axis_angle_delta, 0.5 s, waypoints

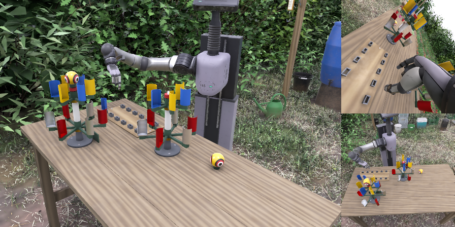R 360 -424 199, -1 1 -100, 64 77 1, 36, tips 12 6 105, 12 72 105, 5 36 62, -8 34 55. Base. Camera 1550 430 686, -83 -38 -41, -42 91 2

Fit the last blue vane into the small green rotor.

position: -2.2 -12.1 -7.7; rotation: -0.04 -0.02 1.00 16.5; gripper: 3.6; thumb: 0.0 0.0 0.0; index: 0.0 0.0 0.0; middle: 0.0 0.0 0.0; ring: 0.0 0.0 0.0
base: 0.0 0.0 0.0
